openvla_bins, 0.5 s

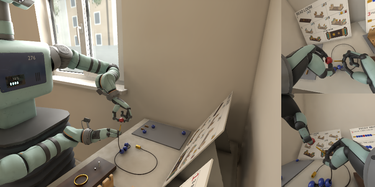R -87 176 661, 83 23 50, 55 -33 -77, 0, tips 15 34 90, 16 44 91, 6 38 53. L -85 130 690, -10 99 -8, -99 -10 3, 8, tips 15 -24 90, 15 -53 91, 6 -38 53. Base. Camera 1242, 0 -96 -27

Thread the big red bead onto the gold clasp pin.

128 128 128 128 128 128 0 128 128 128 128 128 128 128 128 128 125 150 117 120 130 132 0 128 128 128 128 128 128 128 128 128 128 128 128
